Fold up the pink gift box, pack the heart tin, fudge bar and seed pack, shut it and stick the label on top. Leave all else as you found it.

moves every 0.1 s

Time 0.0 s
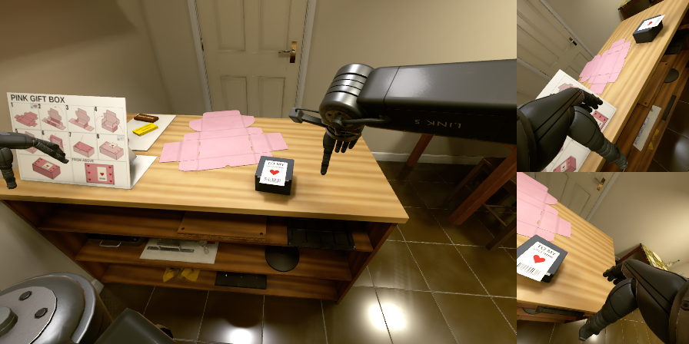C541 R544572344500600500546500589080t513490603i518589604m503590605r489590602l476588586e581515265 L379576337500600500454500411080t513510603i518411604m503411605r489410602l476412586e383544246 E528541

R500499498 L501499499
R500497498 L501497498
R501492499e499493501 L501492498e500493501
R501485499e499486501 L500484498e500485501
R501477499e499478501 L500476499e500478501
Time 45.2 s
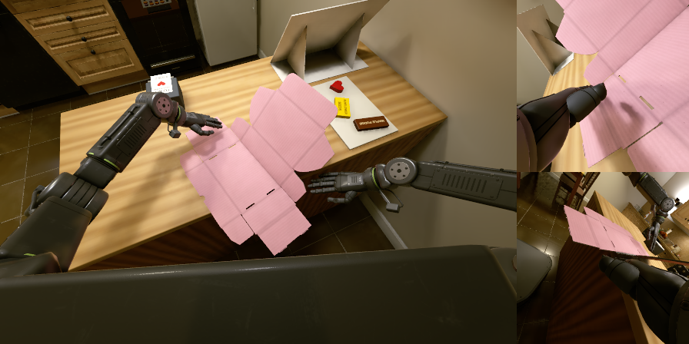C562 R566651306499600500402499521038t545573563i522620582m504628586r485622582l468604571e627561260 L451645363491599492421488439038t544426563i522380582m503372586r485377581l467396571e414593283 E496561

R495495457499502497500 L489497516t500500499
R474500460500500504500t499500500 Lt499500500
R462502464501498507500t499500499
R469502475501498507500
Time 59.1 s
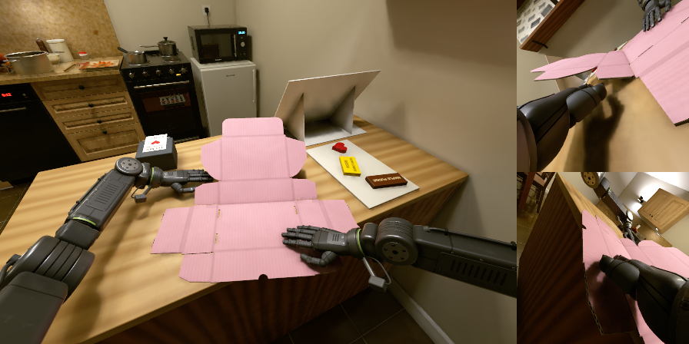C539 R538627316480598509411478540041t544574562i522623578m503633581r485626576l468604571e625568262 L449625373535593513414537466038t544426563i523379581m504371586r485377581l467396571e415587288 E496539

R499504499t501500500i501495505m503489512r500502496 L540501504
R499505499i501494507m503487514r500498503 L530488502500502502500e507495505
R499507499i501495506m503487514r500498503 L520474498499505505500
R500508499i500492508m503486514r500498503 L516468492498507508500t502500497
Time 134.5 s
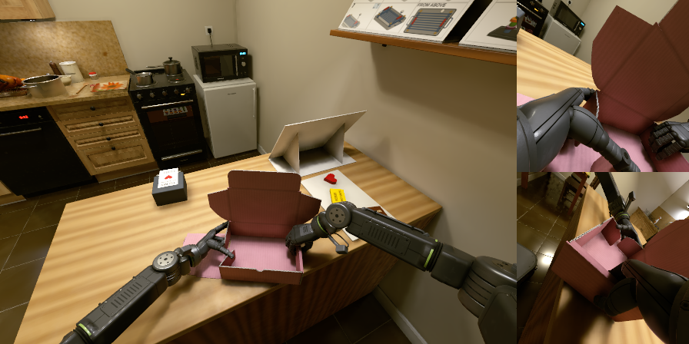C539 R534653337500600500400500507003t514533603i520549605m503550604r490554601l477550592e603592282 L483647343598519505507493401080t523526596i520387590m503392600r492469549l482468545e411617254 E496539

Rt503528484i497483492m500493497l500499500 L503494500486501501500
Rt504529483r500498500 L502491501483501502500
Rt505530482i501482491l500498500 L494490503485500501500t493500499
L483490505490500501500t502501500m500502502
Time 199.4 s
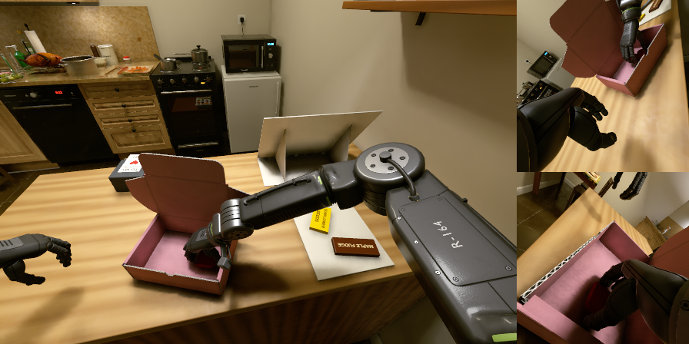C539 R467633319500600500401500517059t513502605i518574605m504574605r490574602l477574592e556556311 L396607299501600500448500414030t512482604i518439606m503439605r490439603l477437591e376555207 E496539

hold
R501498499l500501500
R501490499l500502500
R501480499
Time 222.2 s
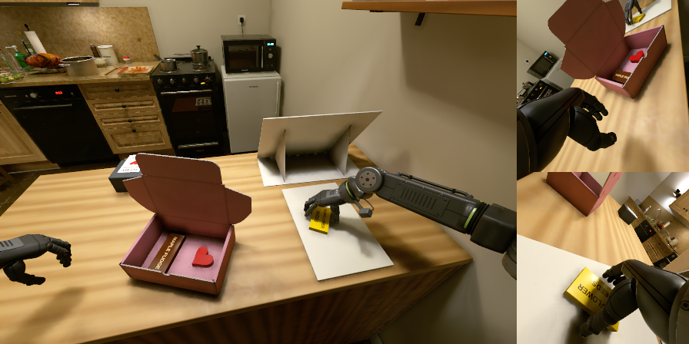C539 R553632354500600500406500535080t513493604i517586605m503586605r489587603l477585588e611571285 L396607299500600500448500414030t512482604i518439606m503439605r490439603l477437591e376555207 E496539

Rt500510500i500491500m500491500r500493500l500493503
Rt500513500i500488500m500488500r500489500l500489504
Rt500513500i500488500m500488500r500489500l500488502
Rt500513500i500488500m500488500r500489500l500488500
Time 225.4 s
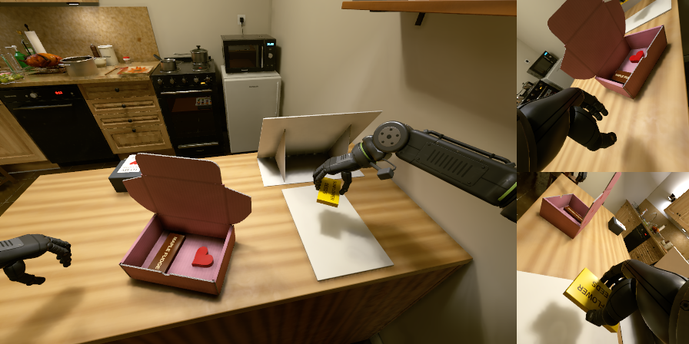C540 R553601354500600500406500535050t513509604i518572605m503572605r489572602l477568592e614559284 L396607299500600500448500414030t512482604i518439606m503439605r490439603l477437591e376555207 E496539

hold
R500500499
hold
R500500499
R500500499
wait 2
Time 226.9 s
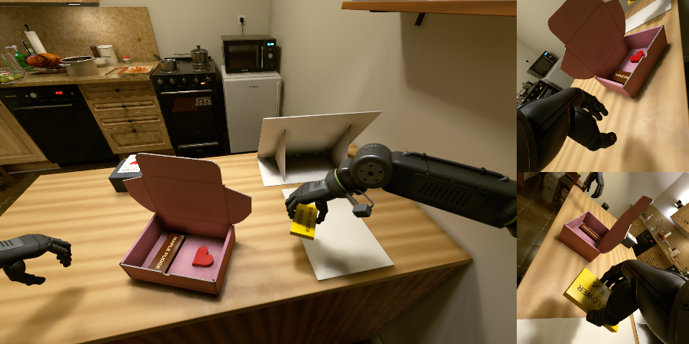C539 R530603327500600500405500531050t512509604i518571605m504572605r490572602l477568592e615559282 L396607299501600500448500414030t512482604i518439606m503439605r490439603l477437591e376555207 E496539

R457501450500497500500e487499515
R457501449500497500500e483502519
R457501451e479501523
R456502456499497501500
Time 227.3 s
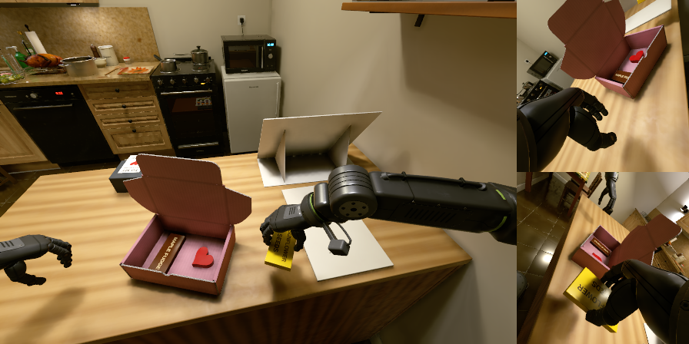C539 R514603310501600501404501528050t513509605i517572605m503572605r490571602l477568592e609559289 L396608299500600500448500414030t512482604i518439606m503439605r490439603l477437591e376555207 E496539

R451501474499497501500
R444500495499497501500
R440499510500497501500
R438499515
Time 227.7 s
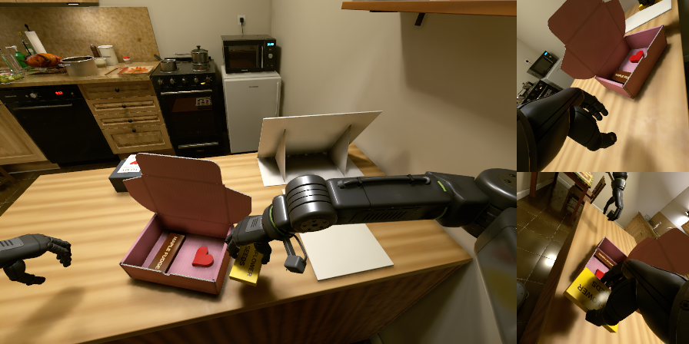C539 R495604305501600499403501525050t513509605i517572605m503572605r490571602l477568592e593560301 L396607299500600500448500414030t512482604i518439606m503439605r490439603l477437591e376555207 E496539

R438499516501498501500
R438499516501498501500e437500521
R438499517501497501500e437499516
R438499517501497501500e439499511
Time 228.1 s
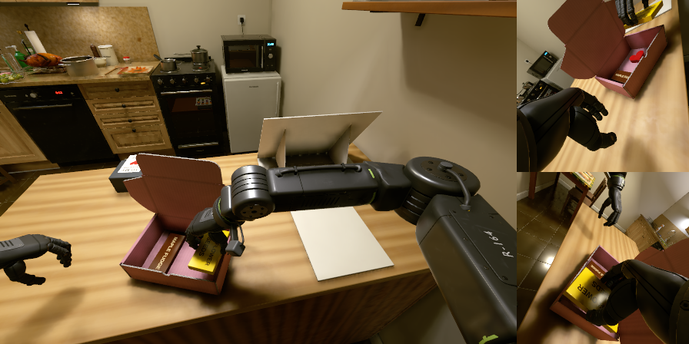C539 R473604311501600499402501522050t513509605i517572605m503572605r490571602l477568592e571560310 L396608299500600500448500414030t512482604i518439606m503439605r490439603l477437591e376555207 E496539

R438499517e438501506
R438499517501498501500e437501502 Le500502501
R439499517501498501500e438502497
R442499516501498501500e440503493 Le499506500
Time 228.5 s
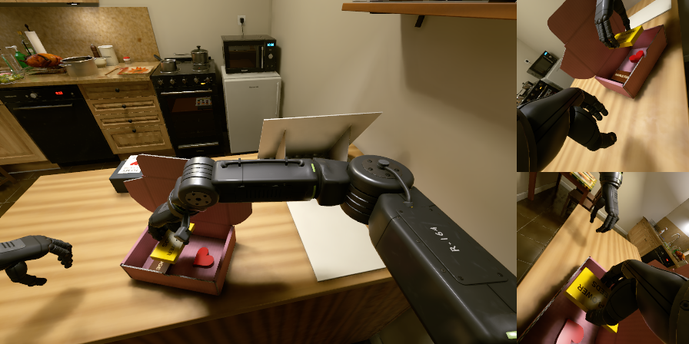C540 R451604317501600499402501519050t513509605i517572605m503572605r490571602l477568592e549561311 L396608299500600500448500414030t512482604i518439606m503439605r490439603l477437591e376555207 E496539

R460498511e459502493
R481499505501499501500e479501496
hold
hold
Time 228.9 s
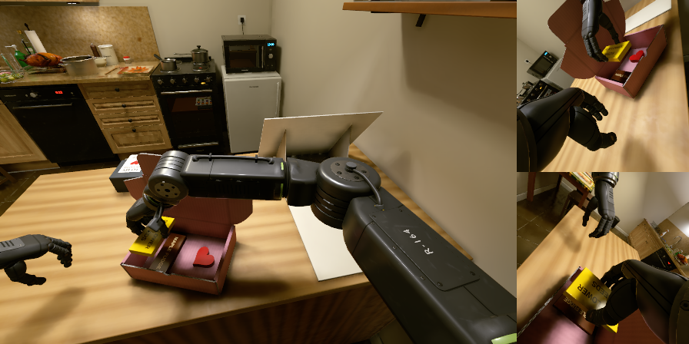C539 R441604320501600499401501517050t513509605i517572605m503572605r490571602l477568592e539561309 L397608299501600500448500414030t512482604i518439606m503439605r490439603l477437591e377556207 E496539

hold
hold
hold
R502512505
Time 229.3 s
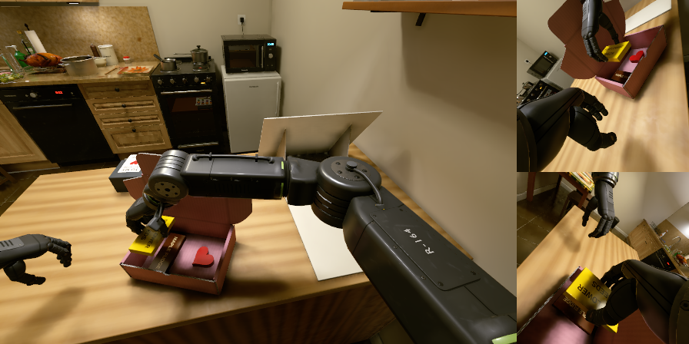C540 R441604320500600500401500517050t513509605i517572605m503572605r490571602l477568592e538560309 L396607299501600500448500414030t512482604i518439606m503439605r490439603l477437591e376556207 E496539

R505524510
R505537510
R504542506
R502545502
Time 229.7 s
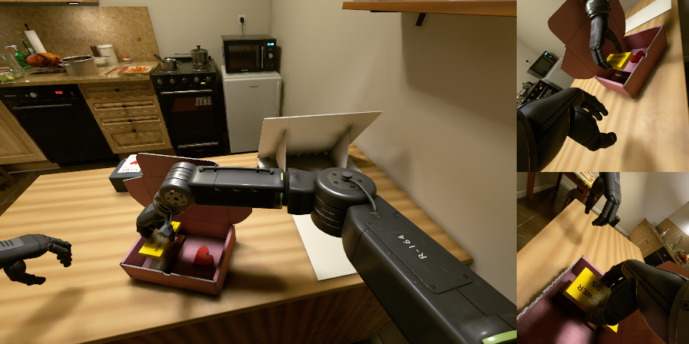C540 R442614323500600500401500517050t513509605i517572605m503572605r490571602l477568592e539567308 L396607299500600500448500414030t512482604i518439606m503439605r490439603l477437591e376556207 E496539

R501544501
R501536500i500487499m500493499r499497501
R501526499
R502514499
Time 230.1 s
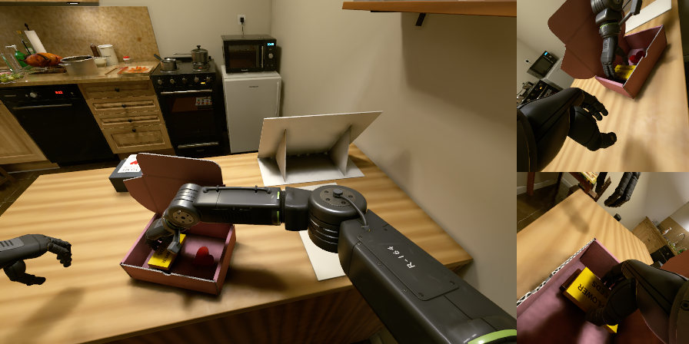C540 R442628324500600500401500517050t513509605i517572605m503572605r489571603l477568592e538575307 L396607299501600500448500414030t512482604i518439606m503439605r490439603l477437591e376556207 E496539

R501506499
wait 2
Rt500518497i500490499m500495499r500498500
Rt500506500i500497500m500498500r500499500
Rt500499500i500501500m500501500r500501500
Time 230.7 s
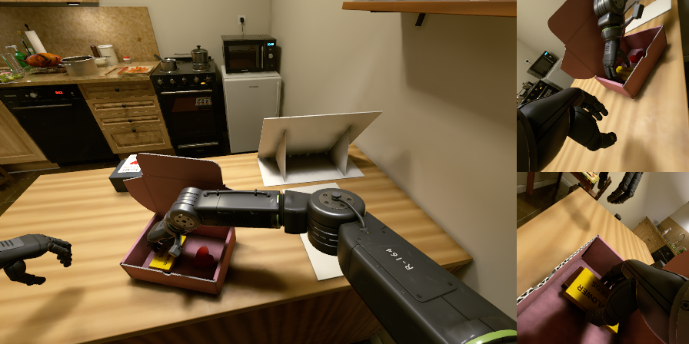C539 R442630324500600500401500517052t513507605i517572605m503572605r489572603l477568592e537576306 L396608299501600500448500414030t512482604i518439606m503439605r490439603l477437591e376556207 E496539

Rt500499500i500501500r500501500l500502500
Rt500499500i500502500m500502500r500502500l500503500
Rt500499500i500502500m500503500r500503500l500503500
Rt500495500i500504500m500504500r500504500l500506499
Rl500506499
Rt499497500i500501500m501500500r500501499l500505499
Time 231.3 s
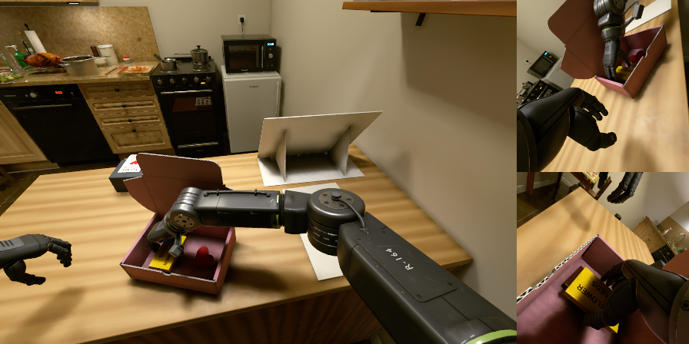C540 R442630324500600500401500517062t513502605i517577605m503577605r489577603l477576591e537576306 L396607299501600500448500414030t512482604i518439606m503439605r490439603l477437591e376556207 E496539

Rt499500500i500499500m500499500
Rm500499500
hold
R501497499
R501489499
R501480499
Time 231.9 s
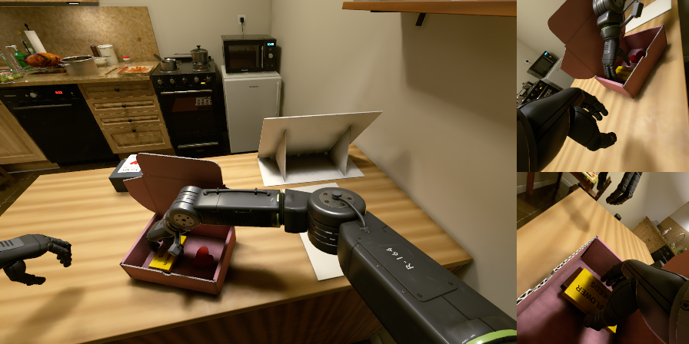C540 R442628324500600500401500517061t513502605i517576605m503576605r489576602l477577591e538575306 L396607299501600500448500414030t512482604i518439606m503439605r490439603l477437591e376556207 E496539

R501471498
R501467498
R501464498
R501464497
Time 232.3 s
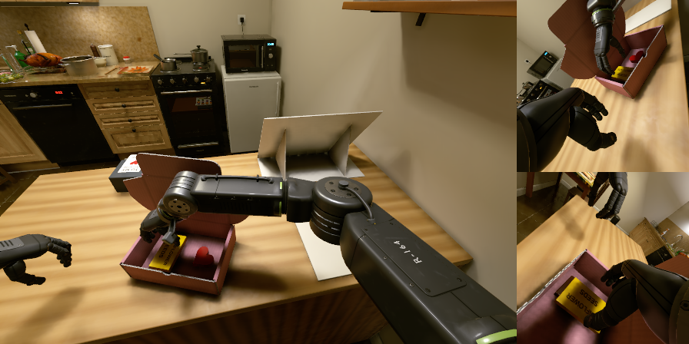C539 R442617323500600500402500517061t513503605i517576605m503576605r489576602l477577591e538570308 L396607299501600500448500414030t512482604i518439606m503439605r490439603l477437591e376556207 E496539

R500462493
R499462489
R500472491
hold
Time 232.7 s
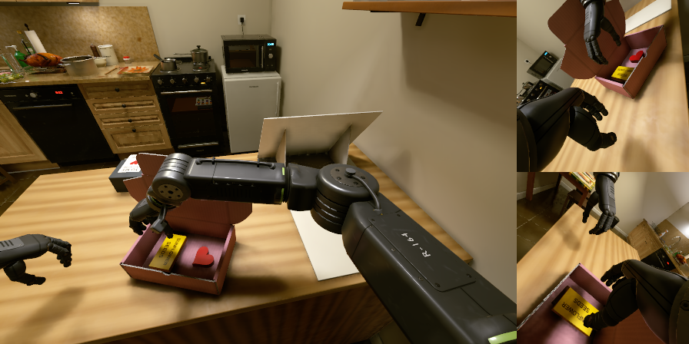C539 R441605321500600500402500517061t513503605i517576605m503576605r489576602l477577591e539564309 L396607299501600500448500414030t512482604i518439606m503439605r490439603l477437591e376556207 E496539

R501496498
hold
R501499499
hold
hold
hold
R502499499
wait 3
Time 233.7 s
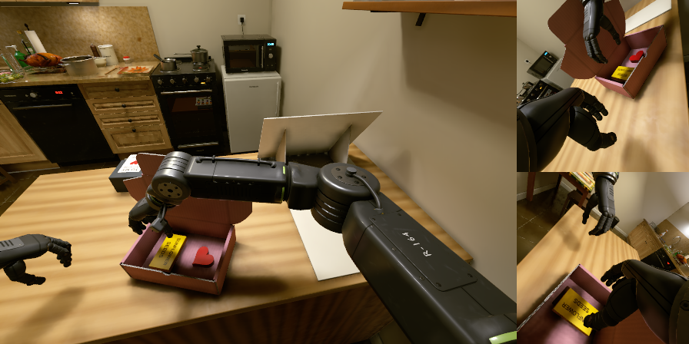C540 R441605321500600500401500517061t513503605i517576605m503576605r489576602l477577591e539564309 L396607299501600500448500414030t512482604i518439606m503439605r490439603l477437591e376556207 E496539

R501498499
R501493499e499492500 L501494499e500492501
R501485499e499484500 L501486499e500484501
R501477499e499477500 L501477499e500478501
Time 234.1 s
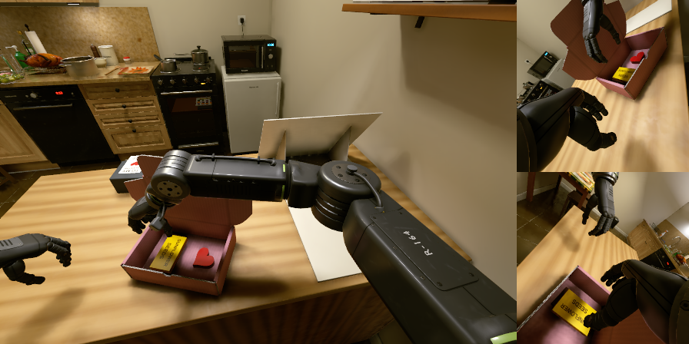C540 R441604321500600500401500517061t513503605i517576605m503576605r489576602l477577591e539563309 L396607299501600500448500414030t512482604i518439606m503439605r490439603l477437591e376556207 E496539

R502475499e499476500 L501474499e500478501
R502477499e499479500 L501476499e499478502
R501485499e499484499 L501484499e500482502
hold
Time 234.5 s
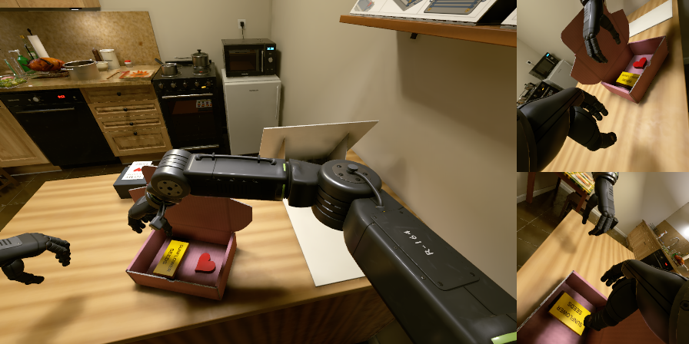C539 R441604321500600500401500517061t513503605i517576605m503576605r489576602l477577591e539563309 L396607299501600500448500414030t512482604i518439606m503439605r490439603l477437591e376555207 E496539

hold
hold
hold
hold
B500501499
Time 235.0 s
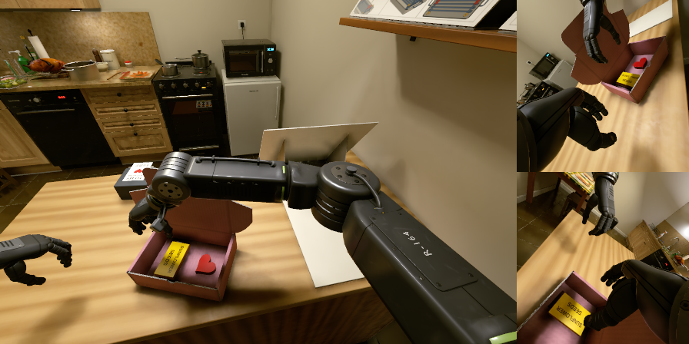C540 R441605321500600500401500517061t513503605i517576605m503576605r489576602l477577591e539563309 L396608299501600500448500414030t512482604i518439606m503439605r490439603l477437591e376555207 E496539

B498506497
B495515493
B491525489
B488534485
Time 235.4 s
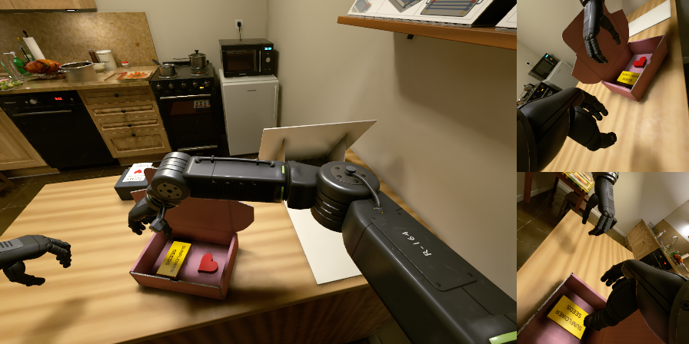C540 R441605320500600500401500517061t513503605i517576605m503576605r489576602l477577591e537563308 L396607299500600500448500414030t512482604i518439606m503439605r490439603l477437591e375555206 E496539

B486541481
B484548478
L501500500 B482553475
B481556473
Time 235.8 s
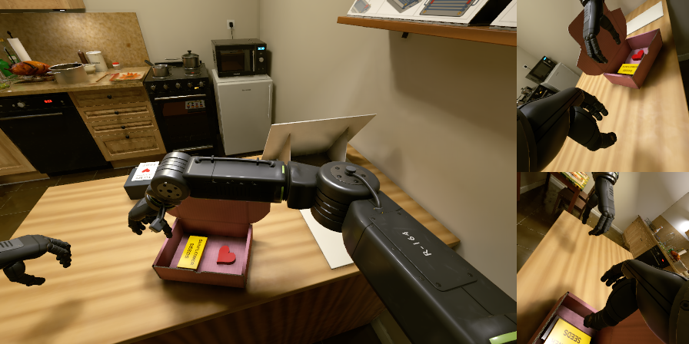C540 R441605321500600500401500517061t513503605i517576605m503576605r489576602l477577591e538563309 L396608299500600500448500414030t512482604i518439606m503439605r490439603l477437591e376555207 E496539

B481558473
B481559473
B481558474
B482554475
